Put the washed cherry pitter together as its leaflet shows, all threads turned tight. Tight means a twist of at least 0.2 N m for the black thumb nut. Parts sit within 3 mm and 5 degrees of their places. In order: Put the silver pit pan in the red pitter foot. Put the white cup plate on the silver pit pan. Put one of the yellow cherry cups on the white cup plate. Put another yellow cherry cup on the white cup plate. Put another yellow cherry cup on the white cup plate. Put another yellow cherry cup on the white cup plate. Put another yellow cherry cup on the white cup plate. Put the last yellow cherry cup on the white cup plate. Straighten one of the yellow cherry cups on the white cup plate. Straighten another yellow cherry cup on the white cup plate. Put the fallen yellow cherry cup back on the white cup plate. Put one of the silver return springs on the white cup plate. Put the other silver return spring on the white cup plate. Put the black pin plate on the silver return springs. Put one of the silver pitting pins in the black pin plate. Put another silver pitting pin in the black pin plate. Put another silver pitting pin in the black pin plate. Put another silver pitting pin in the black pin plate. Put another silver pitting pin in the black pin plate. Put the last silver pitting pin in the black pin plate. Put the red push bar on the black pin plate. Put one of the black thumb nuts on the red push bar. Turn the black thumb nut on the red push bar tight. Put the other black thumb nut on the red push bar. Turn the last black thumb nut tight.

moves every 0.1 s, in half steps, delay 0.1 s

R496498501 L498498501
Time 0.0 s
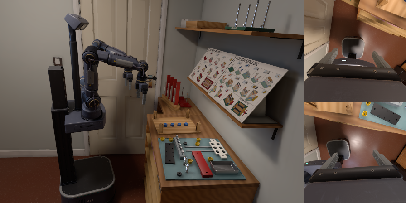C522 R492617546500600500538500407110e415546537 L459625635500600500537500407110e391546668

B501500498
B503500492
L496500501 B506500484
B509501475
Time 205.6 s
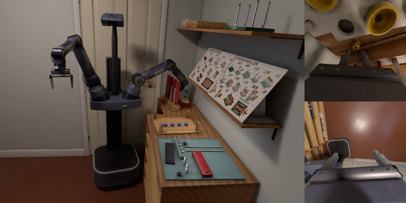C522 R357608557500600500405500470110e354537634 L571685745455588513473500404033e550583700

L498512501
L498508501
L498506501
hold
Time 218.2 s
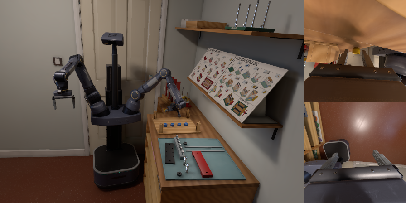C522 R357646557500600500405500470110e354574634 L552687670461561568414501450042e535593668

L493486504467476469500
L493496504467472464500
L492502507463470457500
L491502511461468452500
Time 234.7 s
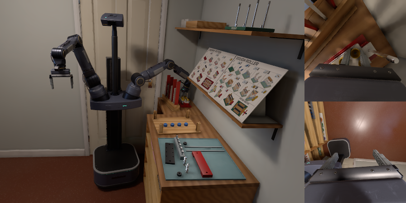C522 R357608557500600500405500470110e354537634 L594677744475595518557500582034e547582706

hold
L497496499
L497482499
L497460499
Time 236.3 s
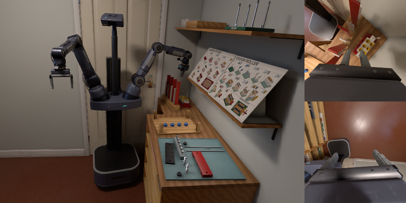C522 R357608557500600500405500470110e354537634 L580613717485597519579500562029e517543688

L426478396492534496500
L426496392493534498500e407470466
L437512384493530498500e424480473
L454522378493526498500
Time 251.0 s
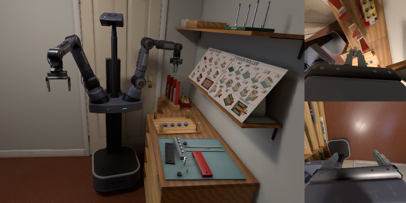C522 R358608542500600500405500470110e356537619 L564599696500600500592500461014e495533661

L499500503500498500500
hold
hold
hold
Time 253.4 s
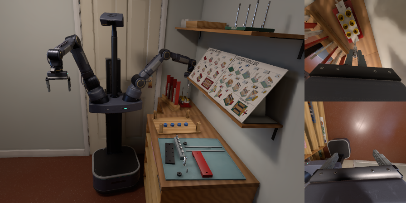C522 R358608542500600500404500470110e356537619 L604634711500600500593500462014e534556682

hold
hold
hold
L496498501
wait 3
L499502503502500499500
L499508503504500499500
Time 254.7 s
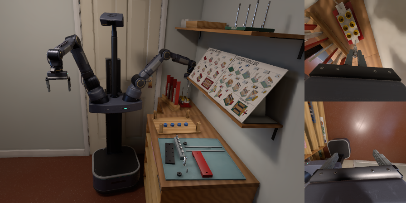C522 R358608542500600500404500470110e356537619 L604637712501600502592500461014e534556681

L498512501
L498516501
L498520501
L498522501
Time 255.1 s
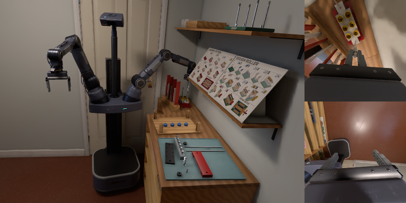C522 R358608542500600500404500470110e356537619 L604641712501600503592500461014e535557681

L498518501
hold
L497514499
hold
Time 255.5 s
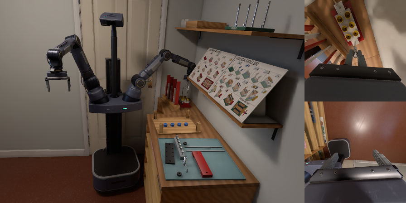C522 R358608542500600500404500470110e356537619 L604641712501600503592500461014e535557682

hold
L499510496
L499508496
L499508498
L500508500
L498508501
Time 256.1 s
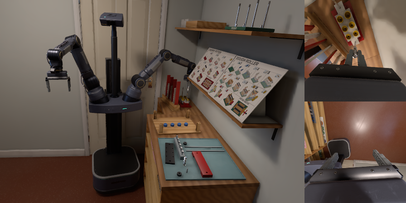C522 R358608542500600500405500470110e356537619 L604641712501600503592500461014e536557682

hold
L496508501
L496508499
L495508497
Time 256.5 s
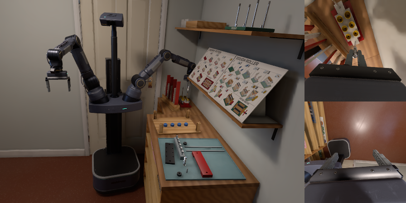C522 R358608542500600500404500470110e356537619 L604641712501600503592500461014e535557682

L497508497
hold
L497510499
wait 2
L499510498
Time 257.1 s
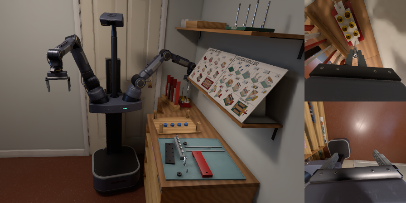C522 R358608542500600500404500470110e356537619 L604641712501600503592500461014e535557681

L501508497
L502508499
L501508502
L499508503
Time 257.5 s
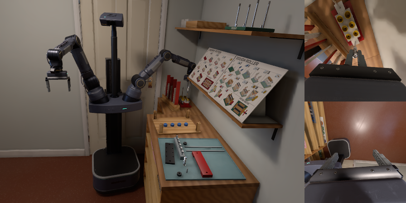C522 R358608542500600500404500470110e356537619 L604641712500600503592501461014e536558682

L496508501
L496508499
L495508497
L496508495
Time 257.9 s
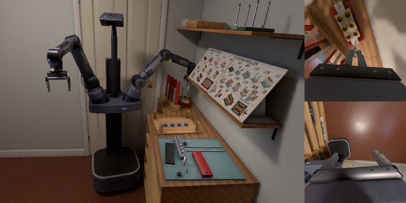C522 R358608542500600500404500470110e356537619 L604641712501600503592500461014e535557681

hold
L499510496
L498510501
hold
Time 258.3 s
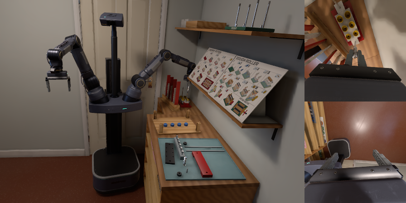C522 R358608542500600500405500470110e356537619 L604641712501600503592500461014e535557681

hold
L498500501
L498488501
L498468501
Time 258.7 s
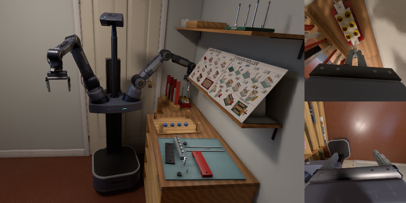C522 R358608542500600500404500470110e356537619 L604641712501600503592500461014e535557681

L497452499
L497456499
L498468501
L499482503
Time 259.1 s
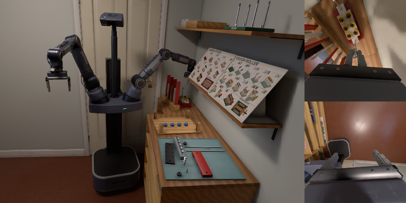C522 R358608542500600500404500470110e356537619 L604633712501600503592500461014e534555680

hold
L498498501
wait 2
L497494499493500504500
L497490497485500507500
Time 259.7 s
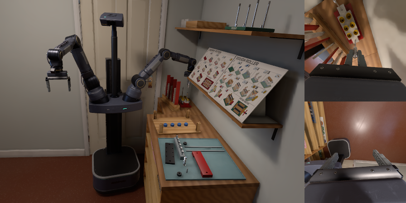C522 R358608542500600500404500470110e356537619 L604632712500600502592501461014e534556681

L497490497482500508500
L497490497482500508500
hold
hold
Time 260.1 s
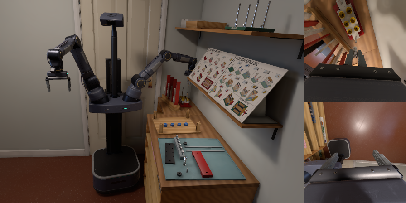C522 R358608542500600500404500470110e356537619 L604630711495599491592501461014e536559684

L497498499500500500500
hold
L498500501
L500510500498500501500
L500522500
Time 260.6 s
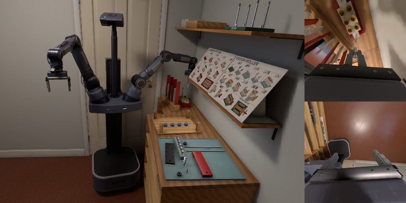C522 R358608542500600500404500470110e356537619 L604630711494599489592502461014e537560685

L501528502499500503500
L501526502
L500518500498500501500
L499512498
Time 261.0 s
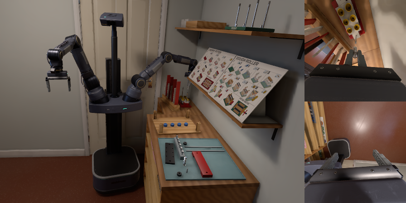C522 R359608542500600500404500470110e356537619 L604636711492599488592503461014e539563685

L498512501
L498516501
L498522501
L498522501
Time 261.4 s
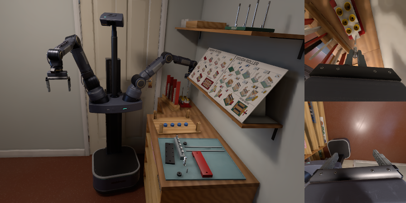C522 R358608542500600500404500470110e356537619 L604639711493599488592502461014e540564686

L498514501
hold
hold
L497502499
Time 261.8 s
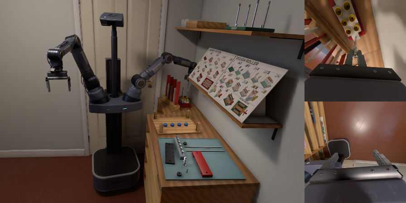C522 R358608542500600500404500470110e356537619 L604641711493599488592502461014e540564686

L495502497
L497502497e497500505
L499502498e498504507
hold
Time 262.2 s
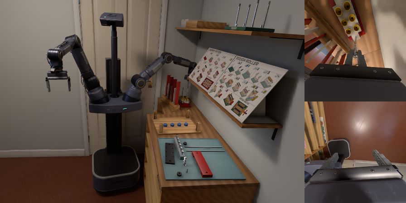C522 R358608542500600500404500470110e356537619 L604641711493599488592502461014e539564686

L501502502
hold
L499502504
L497502503
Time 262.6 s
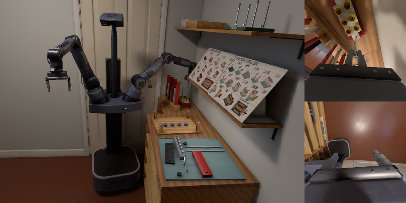C522 R358608542500600500404500470110e356537619 L604641711492599487592502461014e540564687

hold
L496502501
L498502501
hold
hold
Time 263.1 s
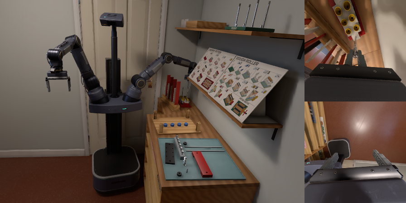C522 R358608542500600500404500470110e356537619 L604641711493599488592502461014e539564687

L499502503
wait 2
L497502503
L496502501
L496502499
L497502499
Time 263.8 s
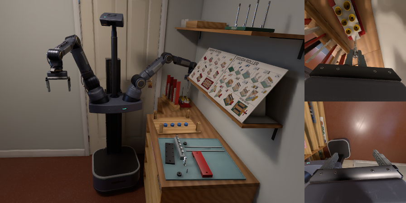C522 R358608542500600500404500470110e356537619 L604641711493599487592502461014e539564687

L499502498
hold
L502502499
L500502500
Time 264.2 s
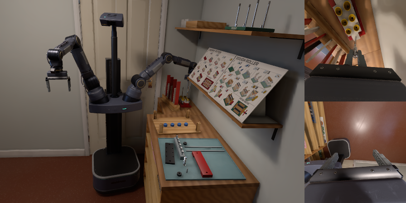C522 R358608542500600500405500470110e356537619 L604641711493599488592502461014e540564687

L498502501
hold
hold
L498492501
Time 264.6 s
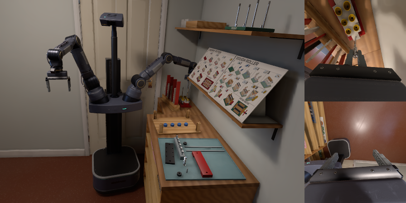C522 R358608542500600500404500470110e356537619 L604641711493599488592502461014e540564687

L498478501
L498460501
L496452501
L496456501
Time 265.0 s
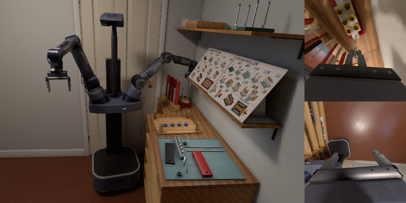C522 R358608542500600500404500470110e356537619 L604635711493599488592502461014e538563686

L498468501
L498484501
hold
L498498501
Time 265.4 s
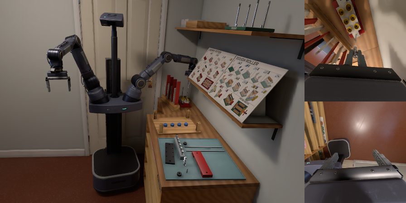C522 R358608542500600500404500470110e356537619 L604631711493599488592502461014e538562686

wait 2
L499498498496500501500
L499496498491500503500
L497494497484500508500
L497494497480500509500
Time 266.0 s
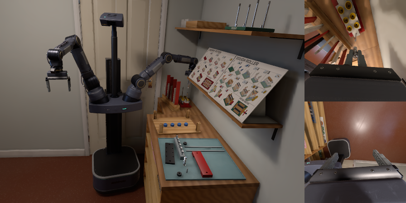C522 R358608542500600500405500470110e356537619 L604630711491598483592502461014e539563687

L497496497482500508500
L497496497487500504500
L497496497
L496496499498500501500
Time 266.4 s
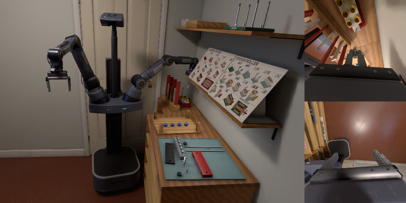C522 R359608542500600500404500470110e356537619 L604630710486595472592502461014e542570691

hold
hold
L499502503494496502500
L501506502488492502500
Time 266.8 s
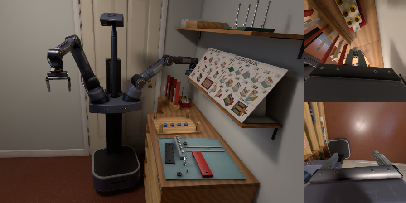C522 R358608542500600500404500470110e356537619 L604630710486594471592502462014e543571692

L501510502482488504500
L499512503479486507500
L499510503480486509500
L499506503486490509500
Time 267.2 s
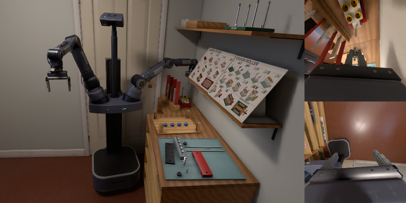C522 R359608542500600500404500470110e356537619 L604632710485589457595502470014e545580698

hold
L497500499498498501500
hold
hold
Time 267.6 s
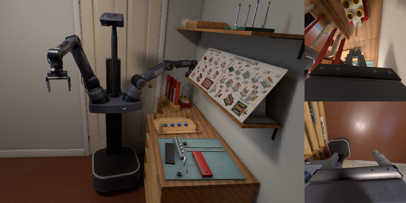C522 R359608542500600500404500470110e356537619 L604633710484587454596503473014e546583699

L498500501509500497500
L498500501520500491500
L497500499534500487500
L498502501543500484500
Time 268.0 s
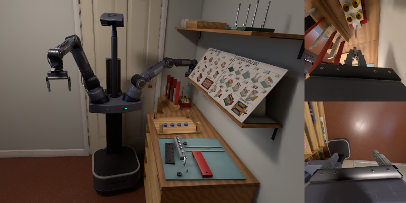C522 R359608542500600500405500470110e356537619 L604633710489593465596502473014e542572694

L497502503546500485500
L497500503540500487500
L497500503533500491500
L498498501525500494500
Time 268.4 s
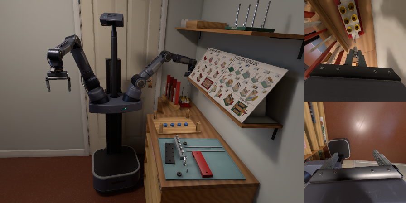C522 R358608542500600500405500470110e356537619 L604634711498600491596500473014e537560685

L498498501513500496500
L498498501506500498500
hold
hold
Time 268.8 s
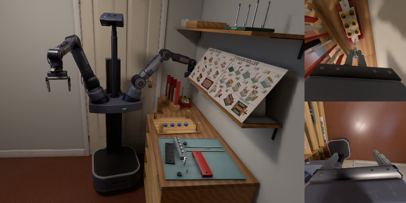C522 R358608542500600500405500470110e356537619 L604634711500600501596500473014e534556681

hold
L498510501
L498518501
L496524501
L496522501
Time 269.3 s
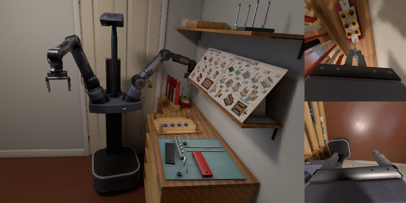C522 R358608542500600500404500470110e356537619 L604637711500600500596501473014e535557681

L498516501
L498510501
L498512501
L498516501
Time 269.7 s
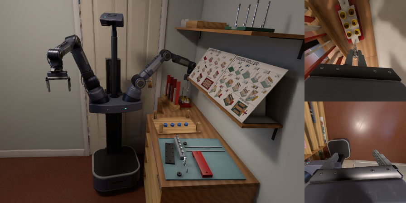C522 R358608542500600500404500470110e356537619 L604640711500600500596500473014e536557681

L498522501
L498524501
L498526501
hold
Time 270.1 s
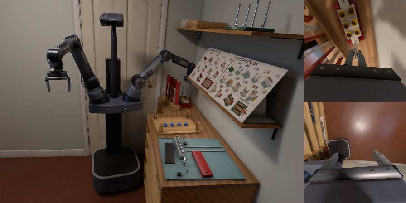C522 R358608542500600500404500470110e356537619 L604645711500600500596500473014e537559681

hold
hold
hold
L500520500
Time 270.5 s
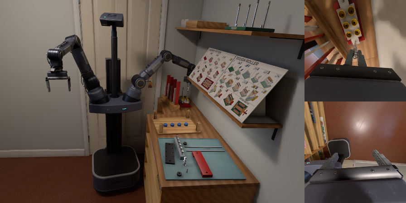C522 R358608542500600500404500470110e356537619 L604645711500600500596500473014e537559681

L500544500e510514511
L498572501e518524515
L498580501e521530514
L497576499
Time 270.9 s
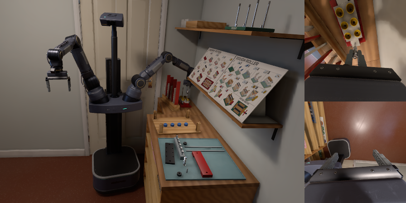C522 R358608542500600500405500470110e356537619 L604656711499600500596501473014e539562683

L497558499
L497536499
L497518499
hold
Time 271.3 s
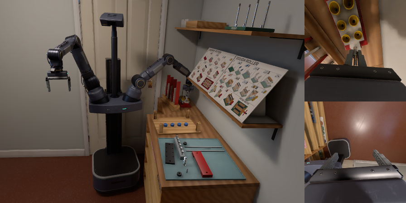C522 R359608542500600500405500470110e356537619 L604667711500600500596500473014e543567685

L497502499
hold
hold
L498502501
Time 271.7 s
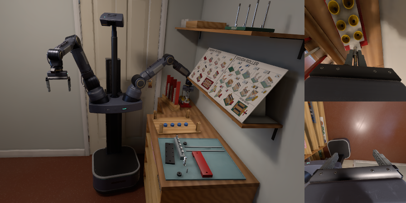C522 R359608542500600500405500470110e356537619 L604668711500600500596500473014e543567685

L498506501
L498506501
hold
hold
L497502499500498500511
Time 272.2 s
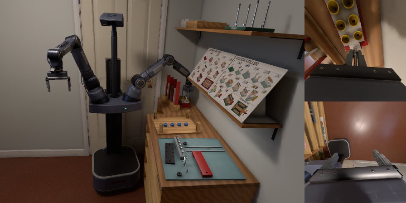C522 R358608542500600500404500470110e356537619 L604669711500600500596500473014e543568685

hold
hold
hold
L499494503
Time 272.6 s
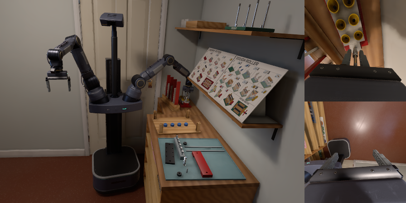C522 R359608542500600500404500470110e356537619 L604669711500600500597500474025e543568685

L499478503
L499456503
L498420501
L498388501
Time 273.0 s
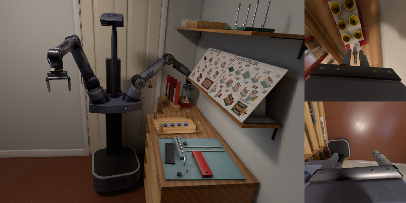C522 R359608542500600500404500470110e356537619 L604663711500600500597500474025e542566684

L500366500
L497362499500502500504
L492372494
L485378488
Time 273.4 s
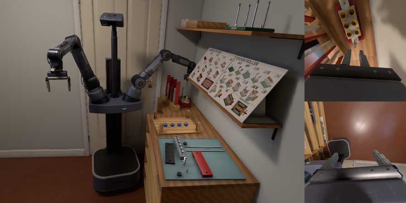C522 R358608542500600500404500470110e356537619 L603633711500600501596500473027e534555680

L465398471
L443414454
L421436431500504500500
L411456416502510499500
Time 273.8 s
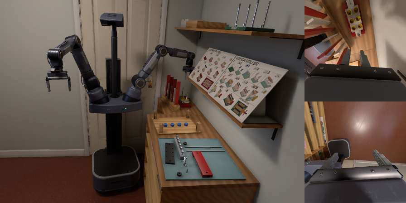C522 R358608542500600500404500470110e356537619 L593614701500600501596500472029e520544673

L407476404502516499500
L410490399504516499500
L419502388504516499500
L438512382502514499500e430480479
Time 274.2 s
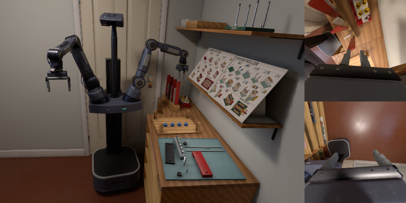C522 R358608542500600500404500470110e356537619 L574612680502600504592499462029e498534666

L458526373502516499500
L477536373504516499500
L488542367502516499500
L494542372502514499500
